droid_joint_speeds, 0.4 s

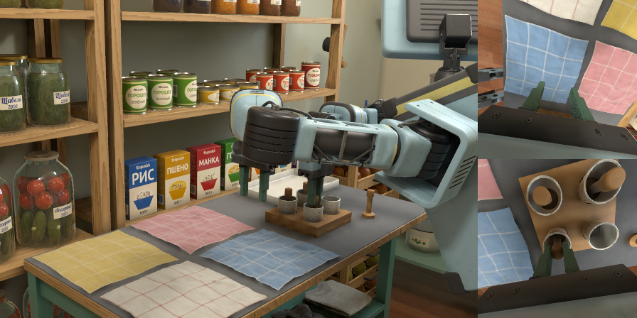R joints 111 1 -87 92 84 -92 90, 422 84 91, -1 1 -100, 2 -100 -1, 21. L joints 136 66 -105 118 -83 88 -38, 443 324 156, 1 0 -100, 100 1 1, 49. Torso joints 392. Base. Camera -388 1320 575, 64 -73 -25, -74 -67 3

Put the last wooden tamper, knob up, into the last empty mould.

[0.00, 0.00, 0.00, 0.00, 0.00, 0.00, 0.00, 0.64, 0.00, 0.00, 0.00, 0.00, 0.00, 0.00, 0.00, 0.56, 0.000, 0.000, 0.000, 0.000]
